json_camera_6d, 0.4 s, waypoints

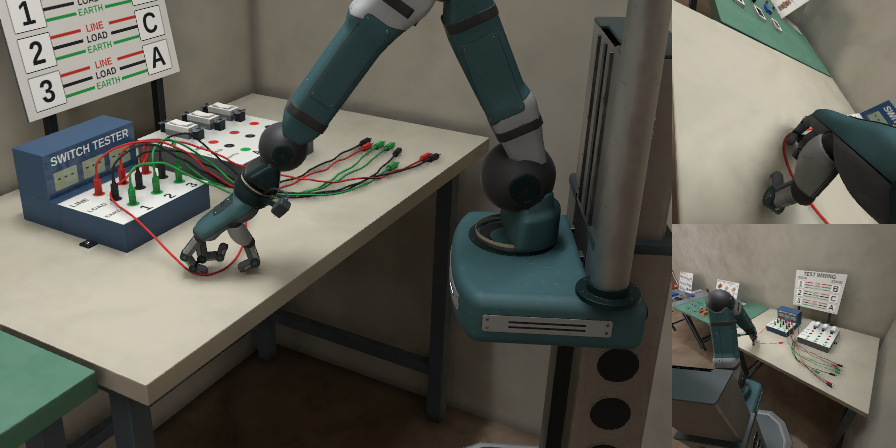R -181 81 1399, 5 89 45, -100 7 -2, 30, tips 16 16 107, 16 78 108, 7 44 74. Base. Camera 667, -1 -90 -43
{"arm": {"position": [-0.181, 0.081, 1.399], "rotation": [0.053, 0.451, -0.891, -0.997, 0.072, -0.023], "gripper": 0.030, "thumb": [0.016, 0.016, 0.107], "index": [0.016, 0.078, 0.108], "middle": [0.007, 0.044, 0.074]}, "base": [0.000, 0.000, 0.000]}

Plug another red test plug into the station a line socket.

{"arm": {"position": [-0.163, 0.106, 1.346], "rotation": [0.128, 0.415, -0.901, -0.990, 0.105, -0.093], "gripper": 0.030, "thumb": [0.015, 0.016, 0.107], "index": [0.015, 0.078, 0.107], "middle": [0.007, 0.044, 0.074]}, "base": [0.000, 0.000, 0.000]}
